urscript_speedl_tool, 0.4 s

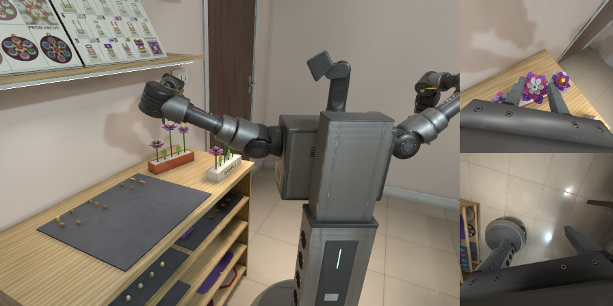R 883 470 1298, 0 100 0, 100 0 0, 110. L -293 411 1393, -20 72 66, 96 0 29, 45. Base. Camera 654, 0 38 92, 100 -1 0

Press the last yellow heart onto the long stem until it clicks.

speedl(in_tool([0.000, 0.000, 0.000, 0.00, 0.00, 0.00]), a=5) # right
rq_move(0) # right
speedl(in_tool([-0.104, -0.103, -0.103, 0.10, -0.08, -0.15]), a=5) # left
rq_move(158) # left
set_base([0.000, 0.000, 0.000])
